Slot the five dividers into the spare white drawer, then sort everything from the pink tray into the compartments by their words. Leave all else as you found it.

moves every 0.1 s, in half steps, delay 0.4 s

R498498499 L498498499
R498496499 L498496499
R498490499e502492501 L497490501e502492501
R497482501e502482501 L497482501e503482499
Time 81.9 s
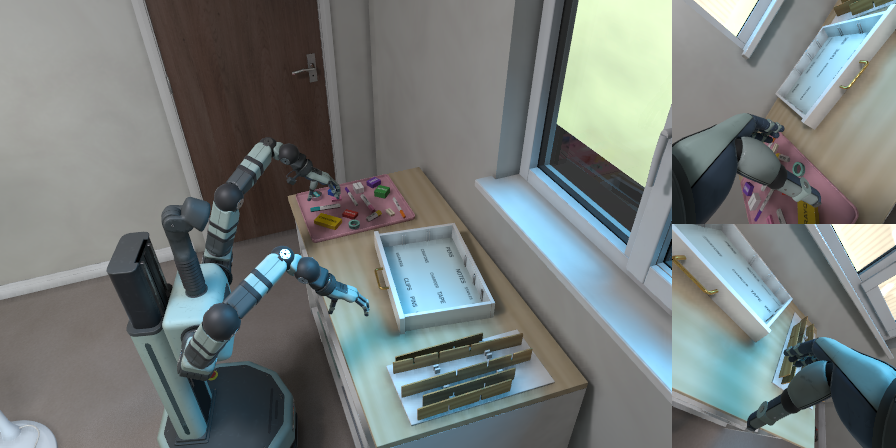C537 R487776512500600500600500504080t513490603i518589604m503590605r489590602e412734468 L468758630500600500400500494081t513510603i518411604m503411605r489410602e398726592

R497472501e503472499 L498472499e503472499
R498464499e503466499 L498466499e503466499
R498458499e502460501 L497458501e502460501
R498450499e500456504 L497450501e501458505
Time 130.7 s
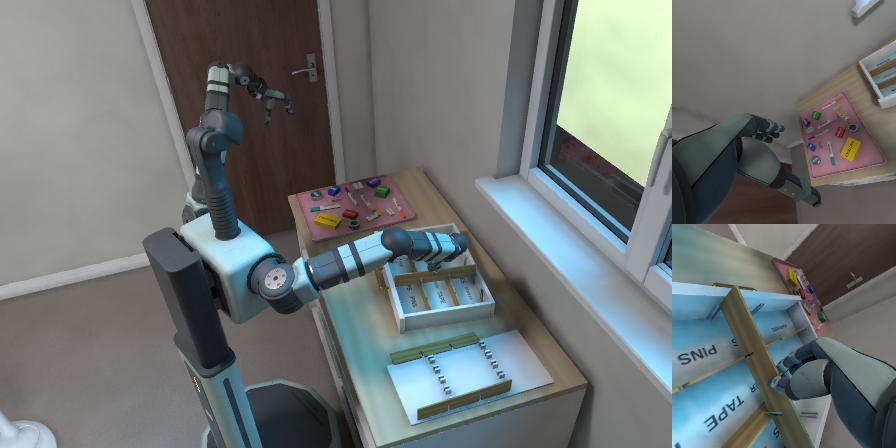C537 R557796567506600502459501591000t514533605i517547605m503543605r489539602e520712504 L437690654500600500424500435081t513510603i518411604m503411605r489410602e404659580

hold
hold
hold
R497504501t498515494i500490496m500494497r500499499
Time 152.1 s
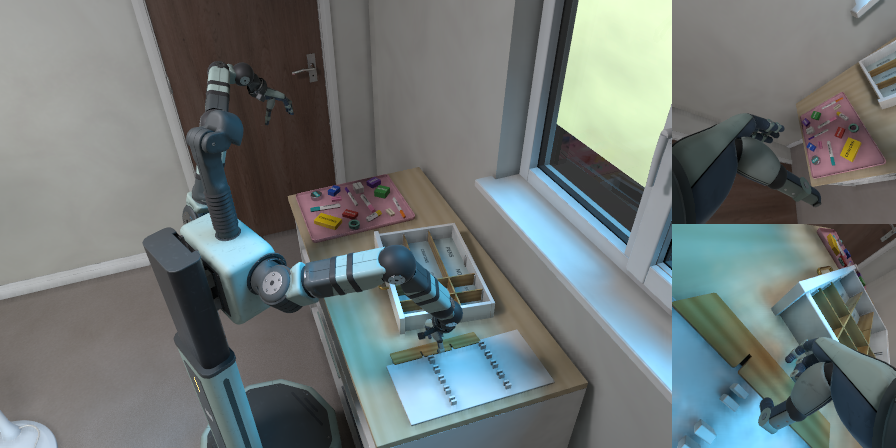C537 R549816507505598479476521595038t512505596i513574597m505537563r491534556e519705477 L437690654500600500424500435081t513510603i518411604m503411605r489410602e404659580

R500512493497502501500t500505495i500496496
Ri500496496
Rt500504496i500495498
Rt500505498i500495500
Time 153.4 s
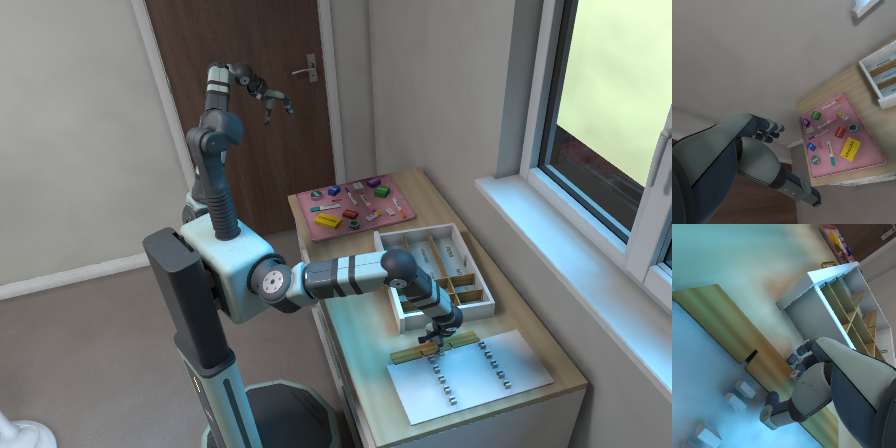C537 R549818506505598479476521595028t513511591i513568591m505537560r492534554e520707477 L437690654500600500424500435081t513510603i518411604m503411605r489410602e404659580

R498480499m500500497r500500498e495490492
R498474499e493482496
R497466501e492478498
R497456501t500504499m500501499r500501499e487468495
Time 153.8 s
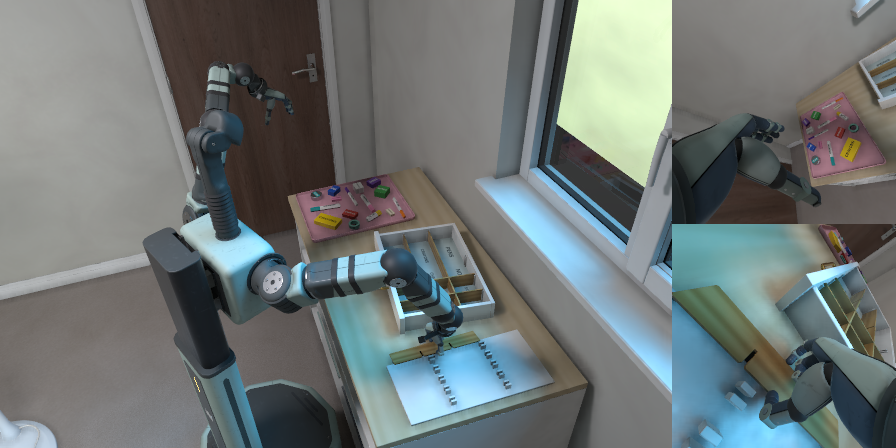C537 R549817506505598479476521595028t513511591i513567592m505537557r492534551e520706476 L437690654500600500424500435081t513510603i518411604m503411605r489410602e404659580

R498446499e484462492
R497440501
R497440501
R496442500r500501499
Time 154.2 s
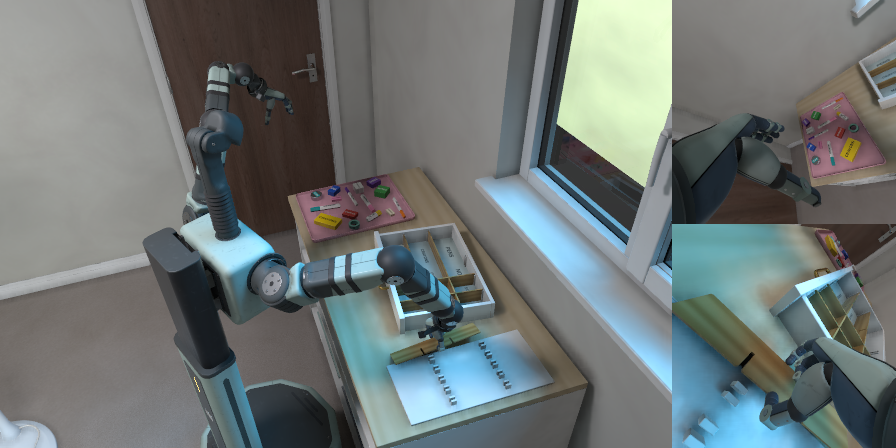C537 R549810506505598479476521595028t513511591i513567592m505537555r492534550e517701474 L437690654500600500424500435081t513510603i518411604m503411605r489410602e404659580

R498442499
R498442499
R497444501
R497452501
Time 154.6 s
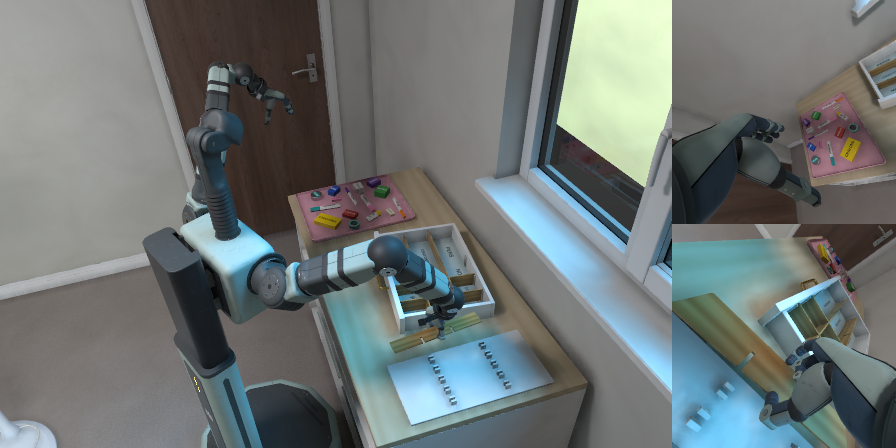C537 R549797506505598479476521595029t513511591i513567592m505538554r491535549e513691473 L437690654500600500424500435081t513510603i518411604m503411605r489410602e404658580

R497464501
R498480499
hold
hold
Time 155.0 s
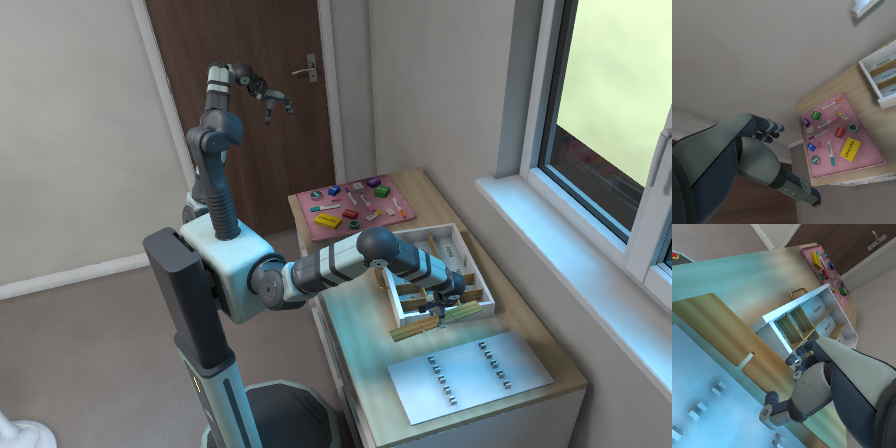C537 R549785506505598479476521595029t513511591i513567592m505538554r491536548e508684471 L437690654500600500424500435081t513510603i518411604m503411605r489410602e404658580

hold
R497482501 L502504497501506498500t500499501i500502501m500502500r500502500
R497464501 L509510493501512494500t500495501i500505501m500505500r500505500e497500498
R496450500 L519518492503518488500t500492501i500508501m500508500r500508500e491498495
R496440500 L525524489504526486500t500490501i500510500m500510500r500510500e489498498
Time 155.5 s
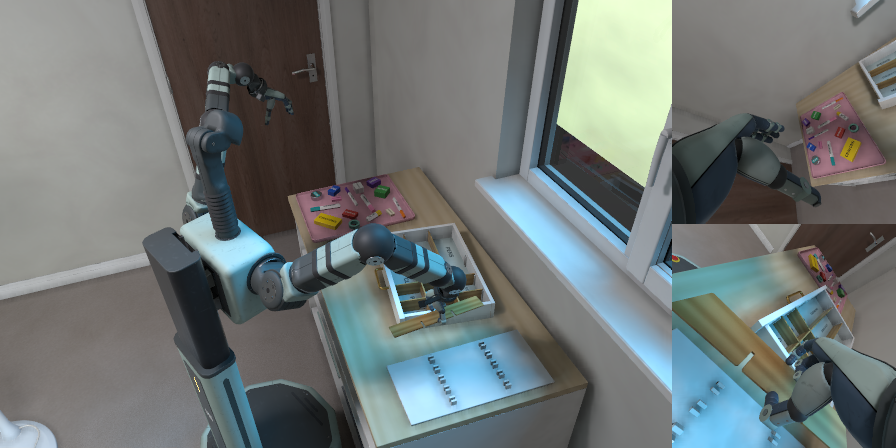C537 R549783506505598479476521595029t513511591i513567592m505538554r491536548e507683471 L437690654500600500424500435081t513510603i518411604m503411605r489410602e404658580

R497436501 L529528487505530484500t500489500i500510500m500511500r500511500e488498504
R496436502 L532530486505532484500t500489500i500510500m500512500r500511500
R493440512502498501500 L533530487505532484500t500489500i500511500m500512500r500511500
R489446522505496503500 L533532487505532484500t500489500i500511500m500512500r500512500
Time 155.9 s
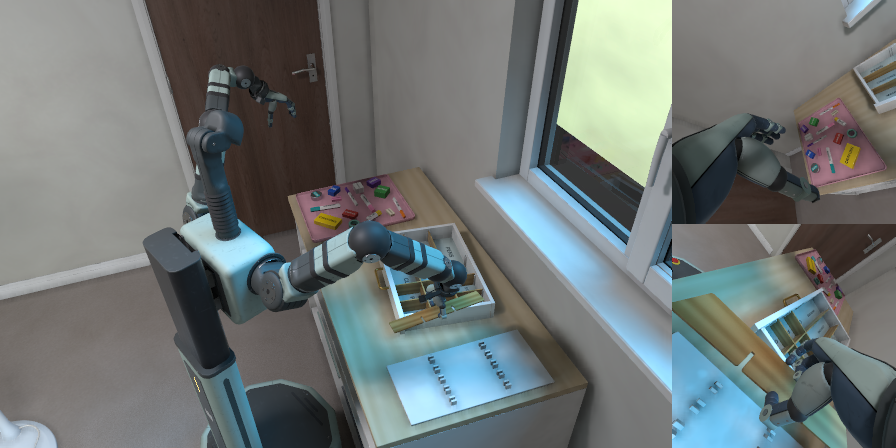C537 R549775506505598479476521595029t513511591i513567592m505538554r491536548e502678470 L441693652506600501418506444075t513504604i518418606m503416605r490416602e403658579

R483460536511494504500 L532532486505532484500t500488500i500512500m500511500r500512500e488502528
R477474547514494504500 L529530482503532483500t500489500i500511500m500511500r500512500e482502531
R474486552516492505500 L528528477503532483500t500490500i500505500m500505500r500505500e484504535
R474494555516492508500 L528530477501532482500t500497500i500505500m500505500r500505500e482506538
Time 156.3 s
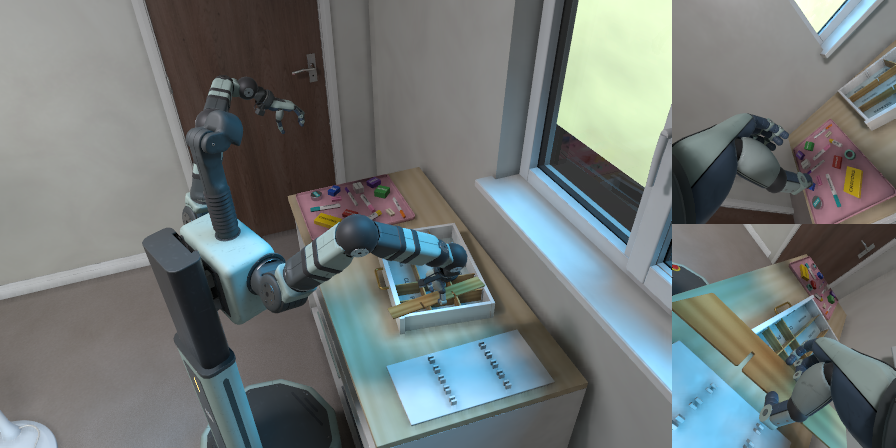C537 R548762508504598481475520595029t513511591i513567592m505538554r491536548e497674469 L449700649518598502408518466048t513492605i518431605m503431605r490430602e402659582

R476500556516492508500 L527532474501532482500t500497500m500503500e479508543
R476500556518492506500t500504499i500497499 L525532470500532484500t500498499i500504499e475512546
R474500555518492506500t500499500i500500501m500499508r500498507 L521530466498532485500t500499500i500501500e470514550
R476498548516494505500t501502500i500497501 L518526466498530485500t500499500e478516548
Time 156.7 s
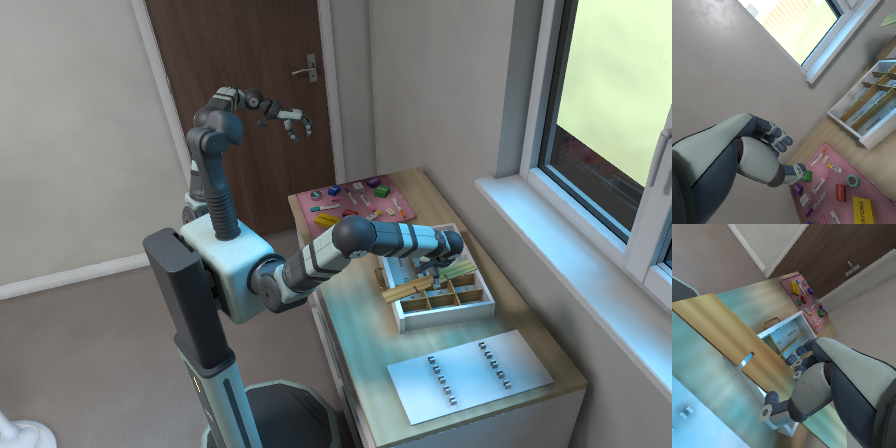C537 R544757519501600492469509595026t513512591i514565591m505538554r491536548e498675467 L457707645530595499405530490025t513479605i518442605m503441605r490441602e398659590

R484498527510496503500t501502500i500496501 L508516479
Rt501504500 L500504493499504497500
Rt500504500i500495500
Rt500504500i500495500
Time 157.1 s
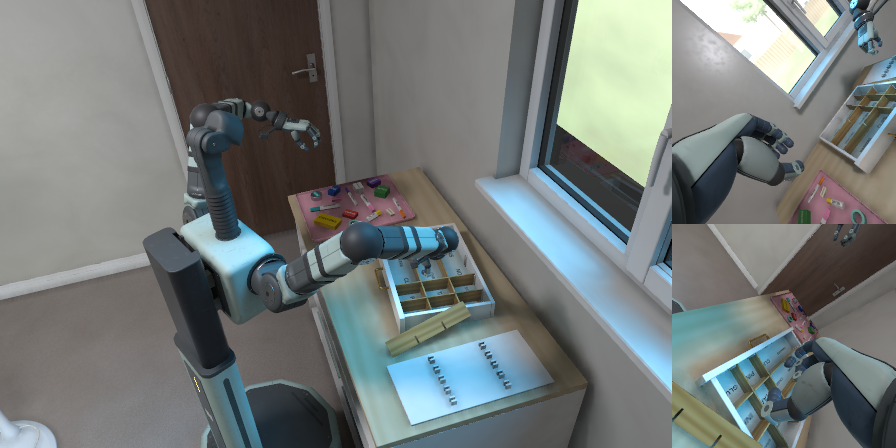C537 R539757532496600504464495593021t513515590i514562591m505537558r492534551e502679467 L463714638540591490410541513020t513477604i518445605m504444605r490444602e392662599

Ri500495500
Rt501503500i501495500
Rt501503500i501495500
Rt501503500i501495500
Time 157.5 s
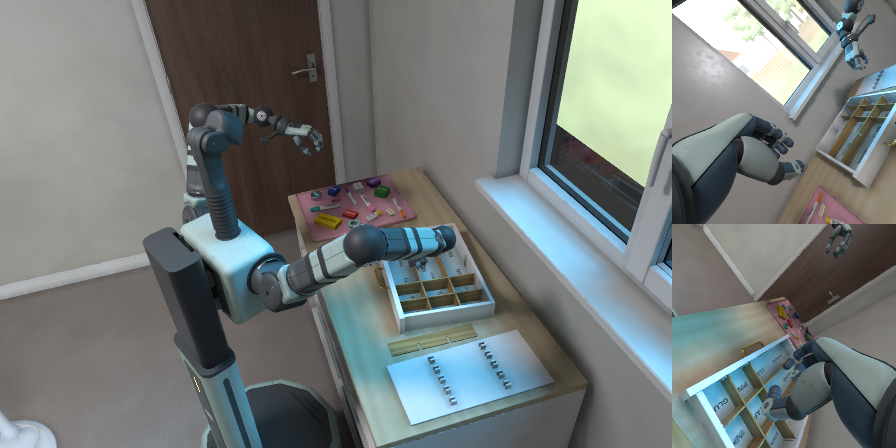C537 R538757534495600507463492592015t514519590i514556592m505537562r492534555e502680466 L464715636542590488412544517020t513477605i518444606m504444605r490444602e392662600

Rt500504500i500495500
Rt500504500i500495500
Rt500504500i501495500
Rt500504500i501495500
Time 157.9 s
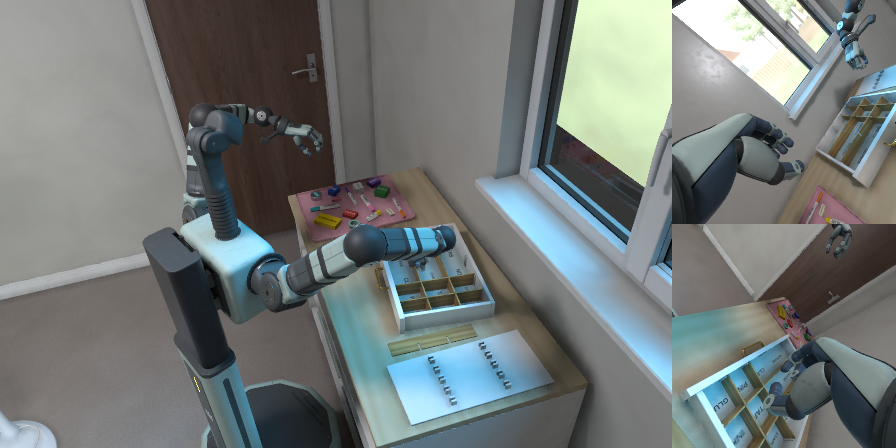C537 R538757534495600507463492592008t515523590i515551592m505537562r492534555e502680466 L464715636542590487412544517020t513477605i518444606m504444605r490444602e392662600

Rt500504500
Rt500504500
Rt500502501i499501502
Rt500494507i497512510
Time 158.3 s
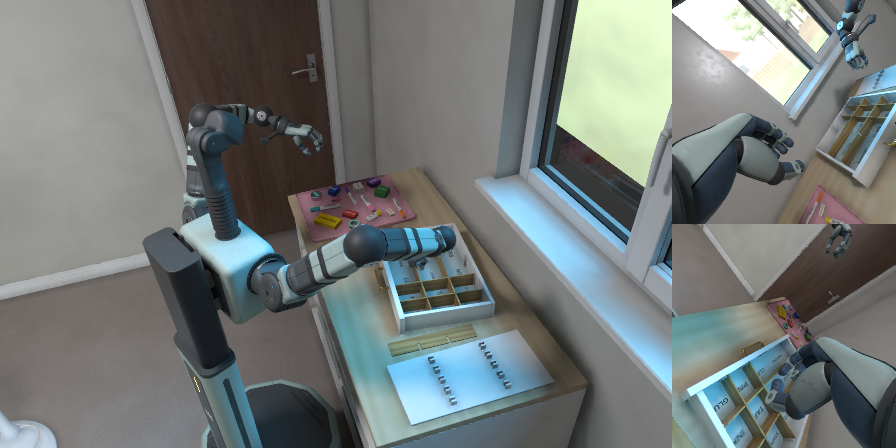C537 R538757534495600507463492592001t515527591i516545592m505537562r492534555e502680466 L464715636542590488412544516020t513477605i518444606m504444605r490444602e392662600

Rt499479514i496530514
Rt498466512i496538510
Rt499469507i498533503
Rt500479500i501518498
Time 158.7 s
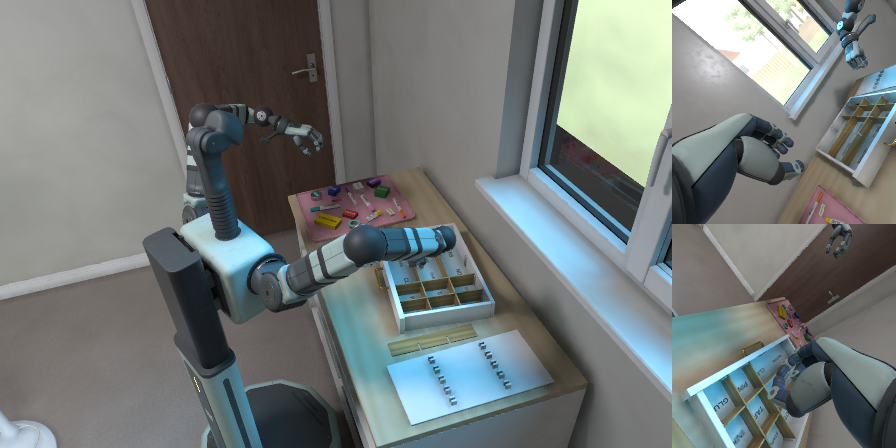C537 R538757534495600507463492592000t515531591i516543593m505537562r492534555e502680466 L464715636542590488412544516020t513477605i518444606m504444605r490444602e392662600

Rt499489499i501509498
Rt499494498
Rt499496499
hold
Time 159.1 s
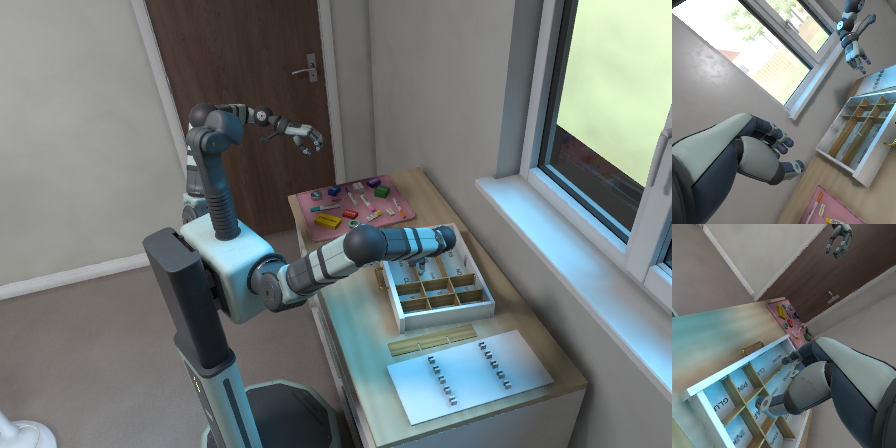C537 R538757534495600507463492592050t513498605i511584605m505537562r492534555e502680466 L464715636542590488412544516020t513477605i518444606m504444605r490444602e392662600

R498500499t500506501i500498500
R502510492500502500500t500510501i500495501
R505522484498504499500t500513501i500492501
R511538474497506498500t500506500i500492501
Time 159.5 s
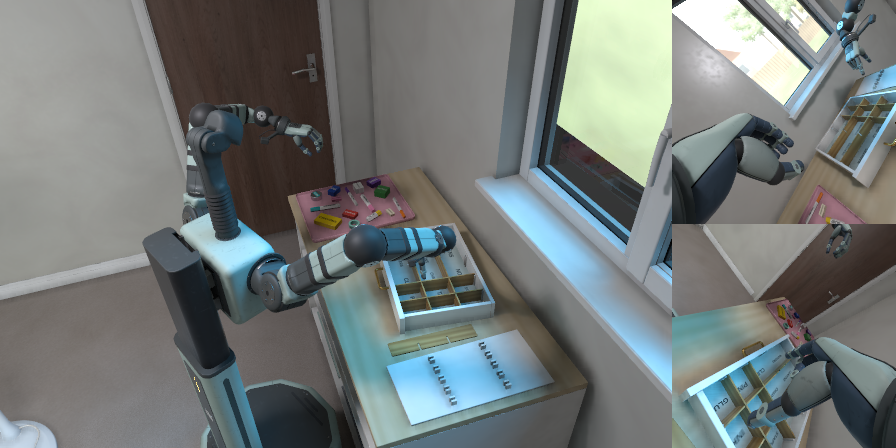C537 R538757534495600507463492592060t513489603i512589604m505537562r492534555e502680466 L464715636542590488412544516020t513477605i518444606m504444605r490444602e392662600

R517552464497508498500t500505500i500493500
R520560458495510497500t500504500i500494500
R522560459496510495500t500502500i500498500
R521562461496510495500t500510500i500492501m500500499
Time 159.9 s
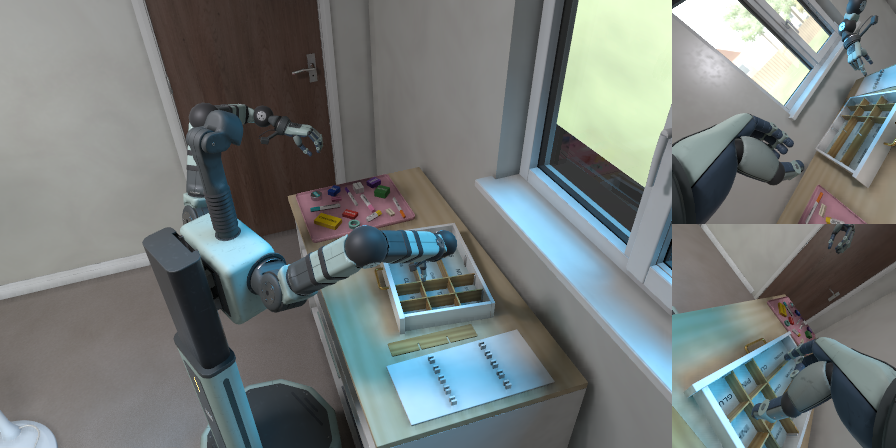C537 R539762531496600505465494594045t513501604i513581605m505537562r492534555e503681466 L464715636542590488412544516020t513477605i518444606m504444605r490444602e392662600

R517562464495510497500t500501500i500498500m499500500
R514562469497508498500t500505500i500493500m500500499
R512560477498506499500t500497500i500502500m500500501
R506560485498504499500i500502500
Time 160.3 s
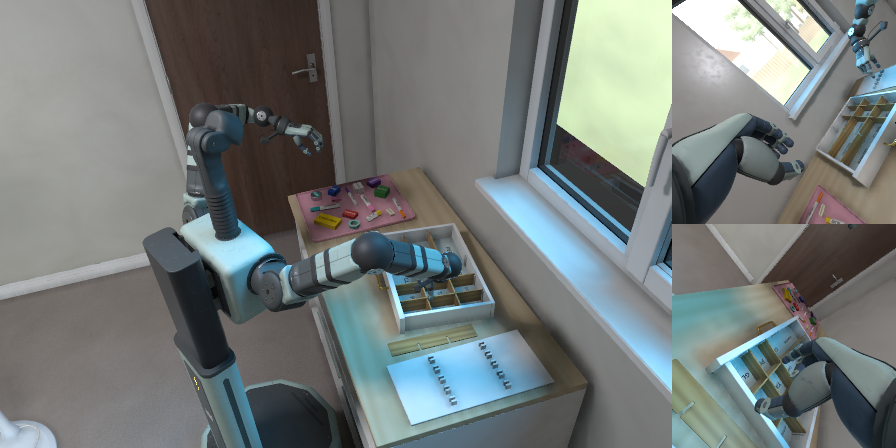C537 R545776522499600502472497596038t513505604i513575605m505537562r492534555e507686465 L464715636542590488412544516020t513477605i518444606m504444605r490444602e392662600

R502556492
R499548497
R498536499
R498518499
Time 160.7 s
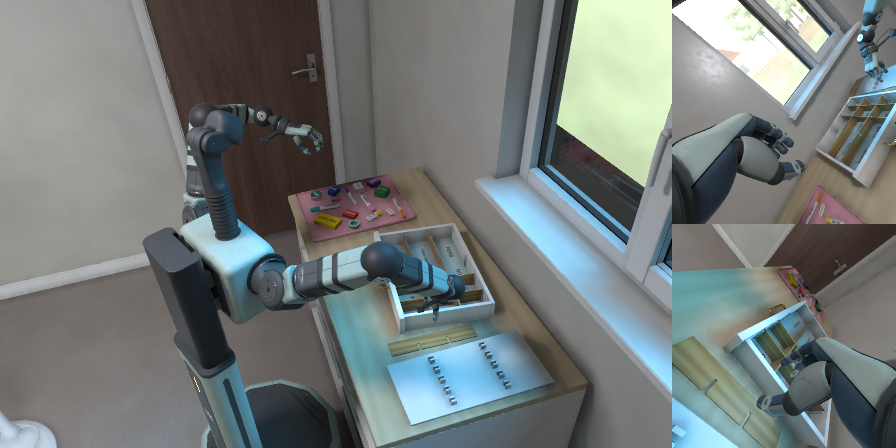C537 R547790516499600500477500597035t513507605i513573606m505537562r492534555e512693466 L464715636542590488412544516020t513477605i518444606m504444605r490444602e392662600

R497504501
hold
hold
hold
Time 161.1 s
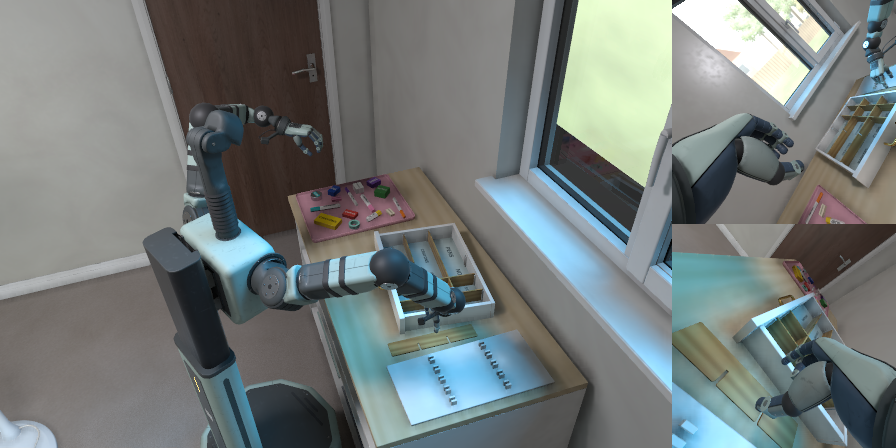C537 R548799516500600500477500597037t513506605i513574605m505537563r492534555e515699467 L465715636542590488412544516020t513477605i518444606m504444605r490444602e392662600

R498510499
R499522497500502500500
R502536497
R502544497
R501544498
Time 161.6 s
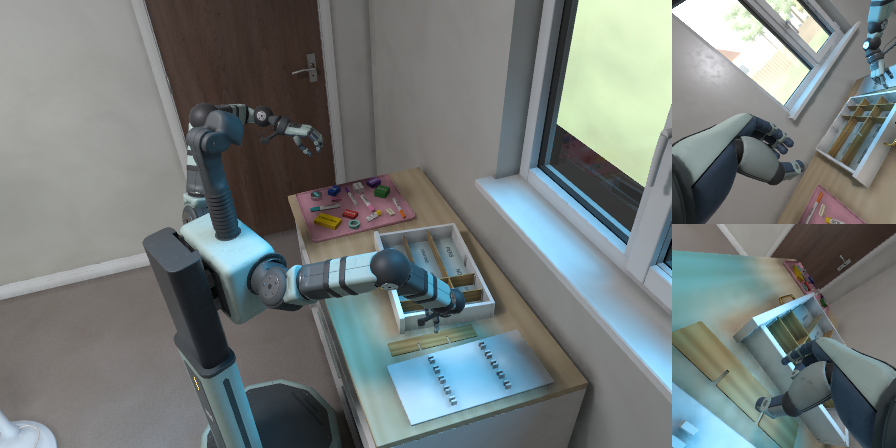C537 R548800516500600500477500597037t513506605i513574605m505537563r492534555e515699467 L464715636542590488412544517020t513477605i518444606m504444605r490444602e392662600

R500542500
R498534499
R497526501
R497520501
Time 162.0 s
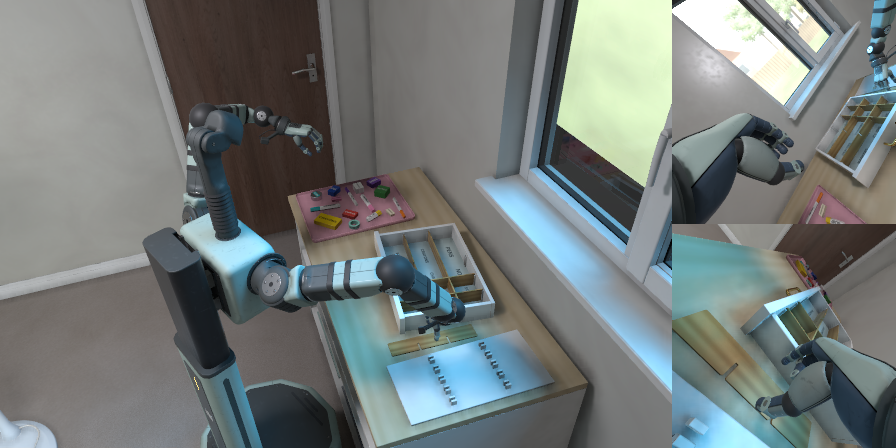C537 R549809515499600500478500597037t513506605i513574605m505537563r492534555e518706469 L465715636542590488412544516020t513477605i518444606m504444605r490444602e392662600

R498516499
R498508499
Rt499500500
hold
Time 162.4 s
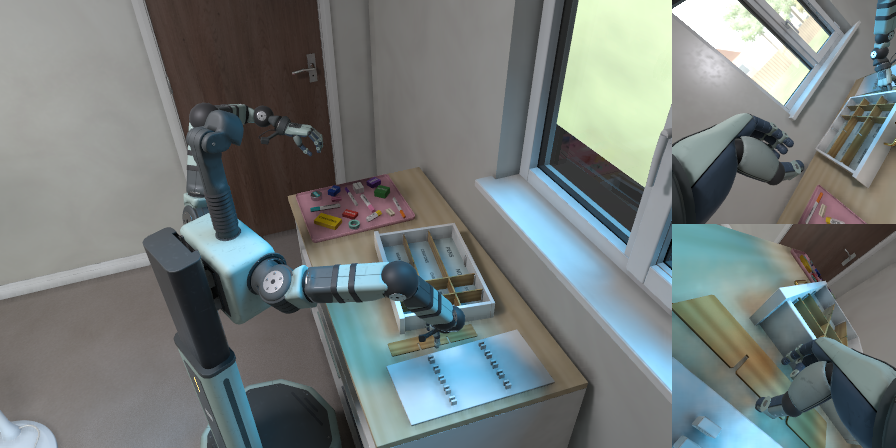C537 R549816515500600500478500597037t513506605i513574605m505537563r492534555e520712470 L464715636542590488412544516020t513477605i518444606m504444605r490444602e392662600

hold
Rt499504500i500497500
R497502498t499505500i500496500
R497500498
R499500497502500501500i500495500
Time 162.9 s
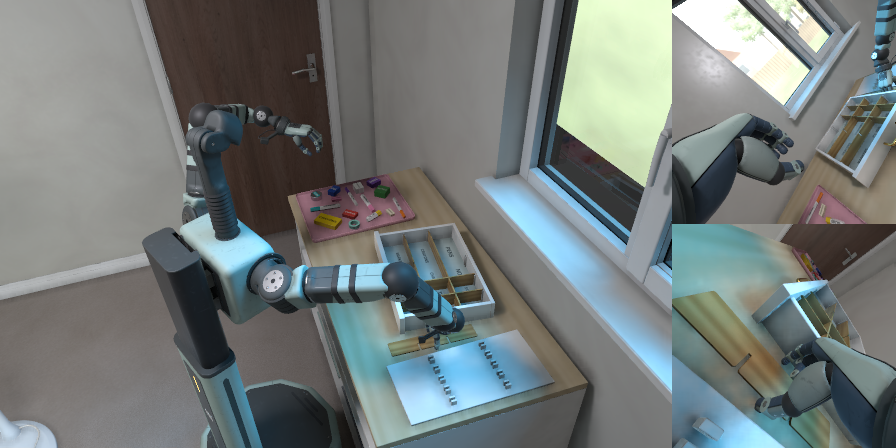C537 R549816515500600500478500597037t513505604i512573605m505537563r492534555e520712471 L464715636542590488412544516020t513477605i518444606m504444605r490444602e392662600

Rt500505500i500495500
Ri500495500
Rt500505500i500495500
Ri500495500
Rt500505500i501500500
Rt500504500i501497500m500500499
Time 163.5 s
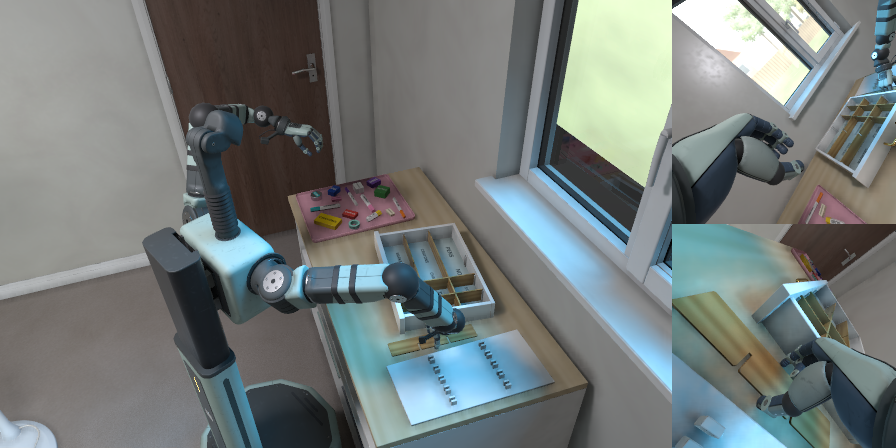C537 R549816515499600500478500598032t513508604i512568605m505537563r492534555e520712470 L464715636542590488412544517020t513477605i518444606m504444605r490444602e392662600

Rt500508500i501493499m500500497r500500498
R496504500
R496508500t500509500i500492499m500500497r500500497
Rm500500497
Rt500510499r500500498
Ri501494499m500500497r500500498
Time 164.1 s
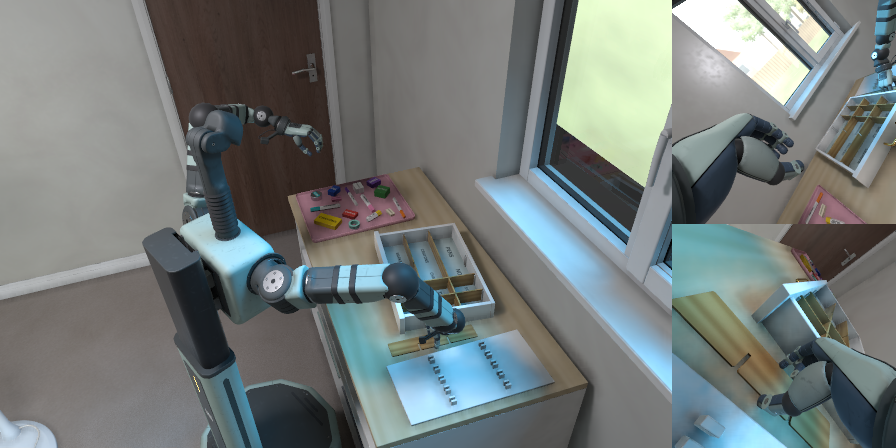C537 R549816515500600501478499597028t513509605i513563605m505537560r492534554e520712470 L464715636542590488412544517020t513477605i518444606m504444605r490444602e392662600

hold
Rm500500498r500500498
R497506498t500508500i500498500m500500501r500501500
R497504498t500504500i500503500m500500504r500500503
R497502498t500501500i500506500m500500505r500500505
R497500498i500506500m500500505e499506490
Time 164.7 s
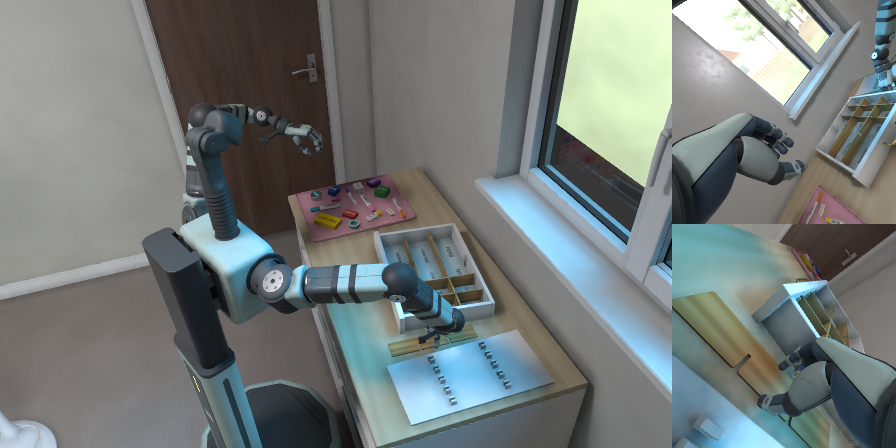C537 R549816515500600500478500597027t513509604i513561605m505537556r492534550e520712471 L464715636542590488412544516020t513477605i518444606m504444605r490444602e392662600

R486498496t500501500i500506501r500500503e497500486
R474498494e496492491
R466498494i500501500 L497498498
R462498494t501501500i500499500
R462500494
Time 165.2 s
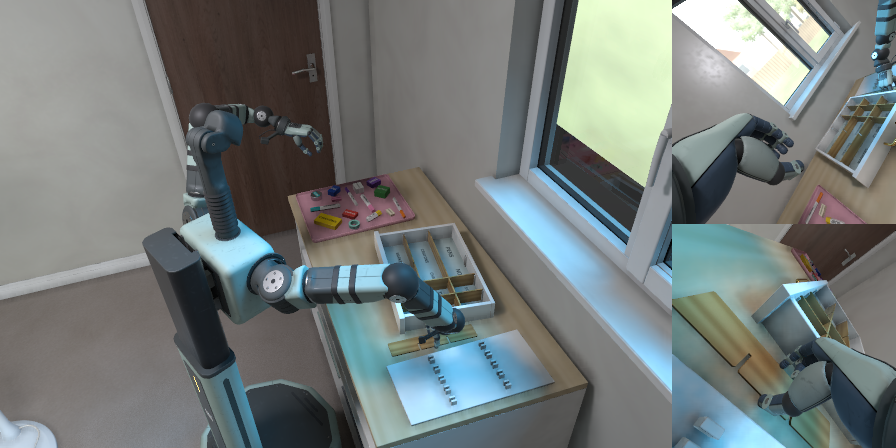C537 R548816515499600500478499597030t512509604i513567605m505537561r492534555e520712469 L464715636542590487412544516020t513477605i518444606m504444605r490444602e392662600

R463500492i500499500
R463500492
R462500494
R462500494
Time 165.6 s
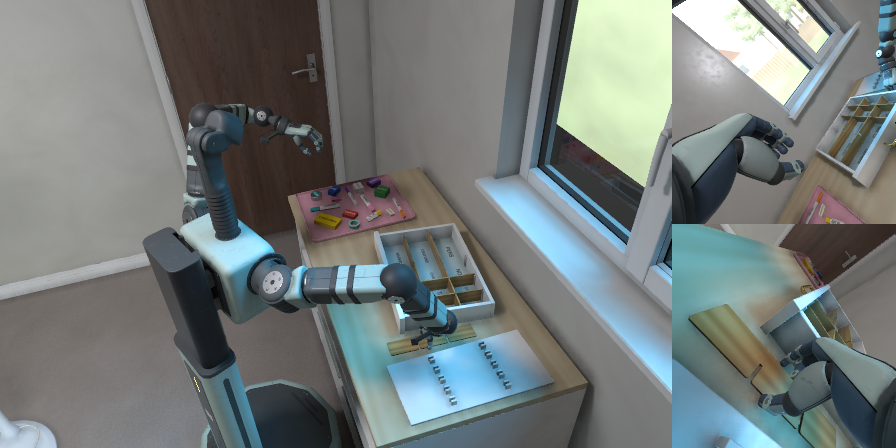C537 R541816514499600501478499597030t512510604i513569605m505537562r492534556e519709467 L464715636542590488412544516020t513477605i518444606m504444605r490444602e392662600

R462500494t501501501
R462500494
R463500492
R461500491t502501500
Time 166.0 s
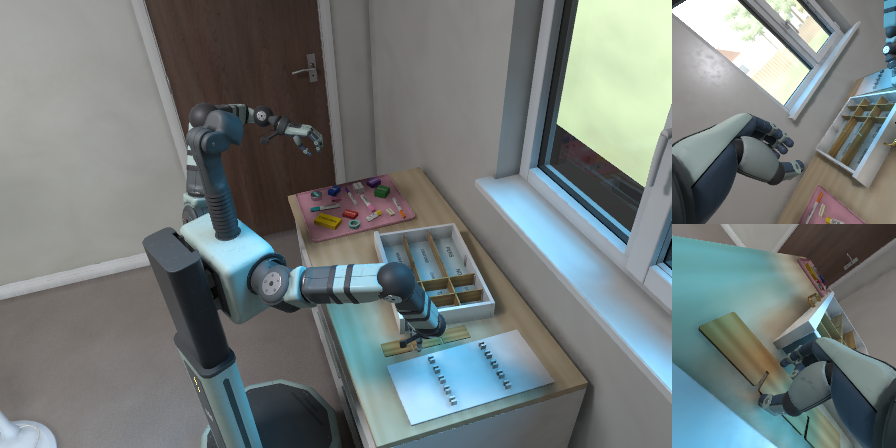C537 R533816512499600501478499597030t512510604i513569605m505537562r492534556e517707465 L464715636542590488412544517020t513477605i518444606m504444605r490444602e392662600

R463500492
R466500494
R471500494t502498500i500502500
R483500497t502494500i500506500
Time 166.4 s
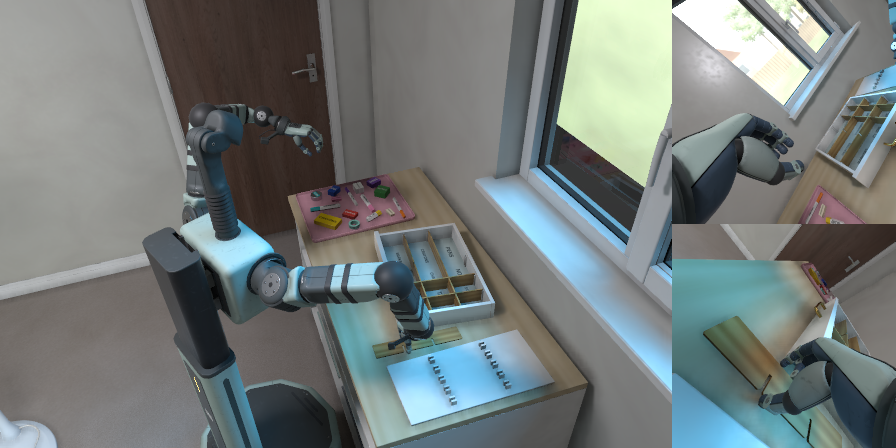C537 R526816511500600500478500597030t512510605i513569605m505537562r492534556e516704463 L464715636542590488412544516020t513477605i518444606m504444605r490444602e392662600

Rt502492500i500507500
Rt502492500i500504500
R498500499t501494499
hold
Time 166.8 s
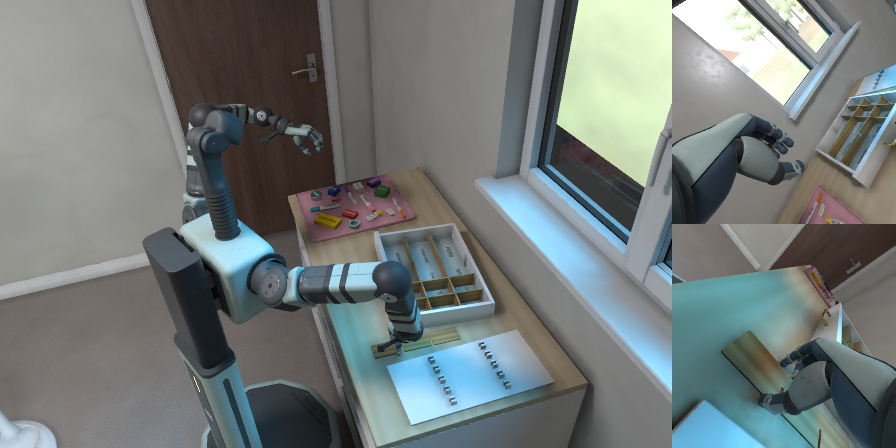C537 R519816510499600500478500597030t513510605i513569605m505537562r492534556e515704463 L464715636542590488412544517020t513477605i518444606m504444605r490444602e392662600

R498498499t499495499i500503500
R498488499t499493500i500506500
R498474499t498494500i500508500
R497460501
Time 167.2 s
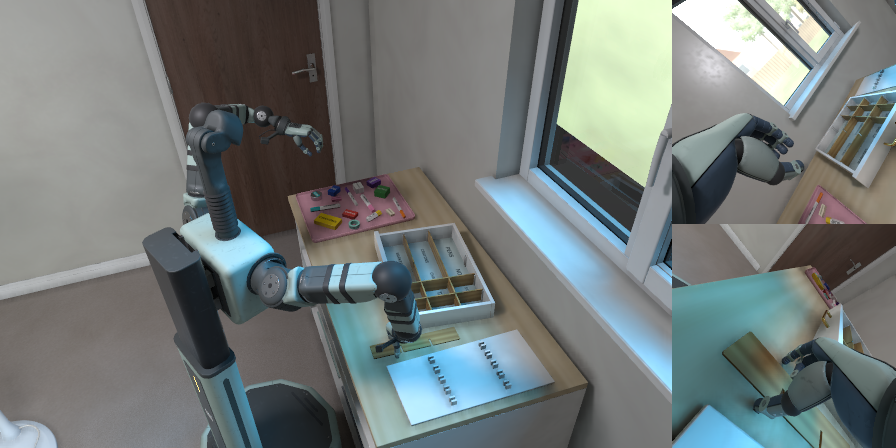C537 R519816510499600500478499597041t515502604i513575605m505537562r492534556e515704463 L464715636542590488412544516020t513477605i518444606m504444605r490444602e392662600

R497450501500502500500
R497448501
R498450499
R498458499e478468494
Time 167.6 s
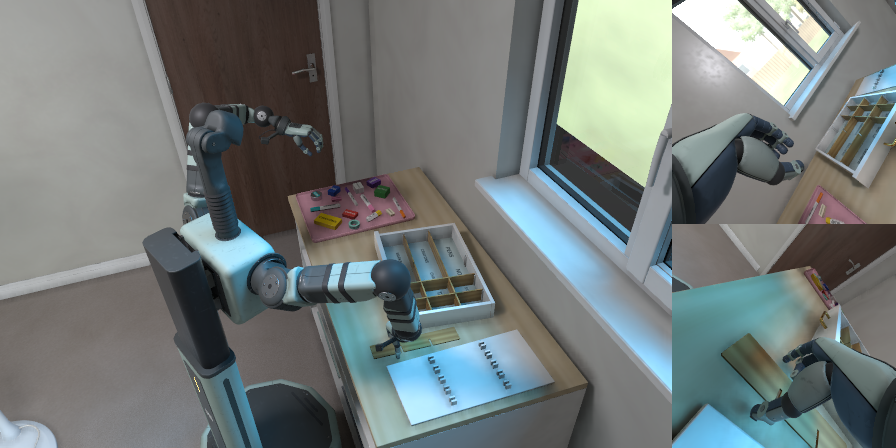C537 R519813510499600501478499597051t513495604i512582605m505537562r492534556e513699462 L465715636542590488412544517020t513477605i518444606m504444605r490444602e392662600

R498468499
R498484499
hold
hold
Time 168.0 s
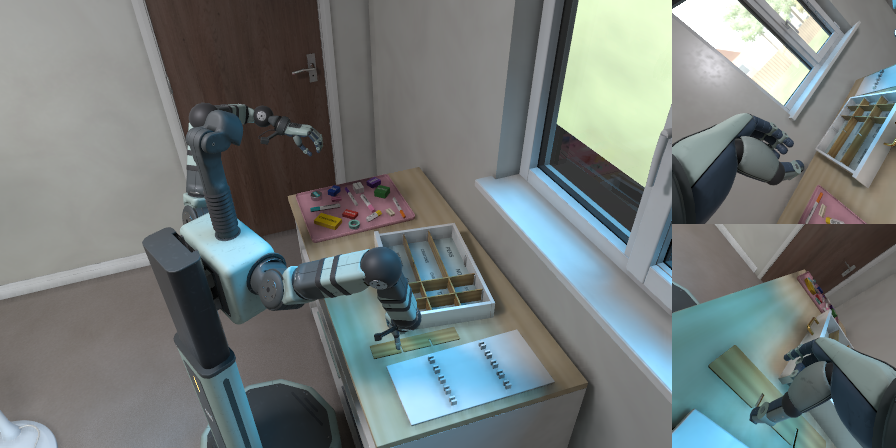C537 R519802510499600501478499598052t513495604i513583605m505537562r492534556e508690462 L464715636542590488412544516020t513477605i518444606m504444605r490444602e392662600

R498498499
hold
hold
Rt500499500i500502499
